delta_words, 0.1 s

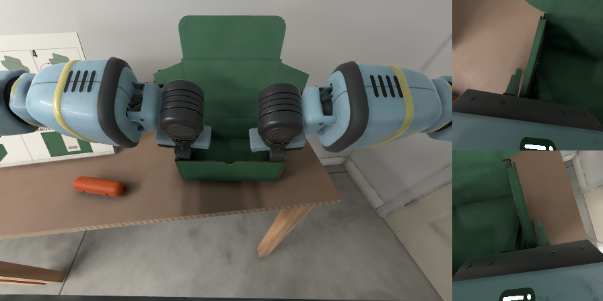R 133 348 303, 23 90 38, 97 -22 -6, 26. L -112 345 309, -20 90 40, 98 21 4, 27. Base. Camera 372, 0 75 66, 100 0 0

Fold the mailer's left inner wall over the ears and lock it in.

R right 1 down 6 away 1 tipaway 1 close 1 L left 3 down 22 away 1 tipaway 0 close 1 B500500500
